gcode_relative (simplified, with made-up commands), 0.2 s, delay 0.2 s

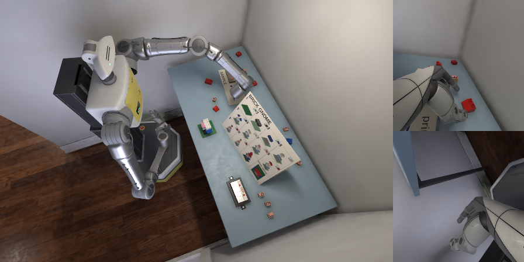R 141 90 719, -55 76 34, 21 52 -83, 26, tips 14 21 134, 16 81 135, 7 47 80, -11 44 71. L 807 214 823, 69 24 -68, 33 -95 0, 32, tips 13 -17 134, 16 -84 135, 7 -47 80, -11 -43 71. Base. Camera 472 -629 1959, -3 41 -91, 100 -4 -5

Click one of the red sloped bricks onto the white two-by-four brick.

T1 G91 G1 X0.0 Y0.0 Z0.0 A0.0 B0.0 C0.0 S26.0
T2 G91 G1 X13.4 Y4.6 Z-11.4 A0.0 B0.0 C0.0 S26.4
T2 M100 (thumb) 0.3 -4.0 0.0
T2 M100 (index) 0.2 3.8 0.0
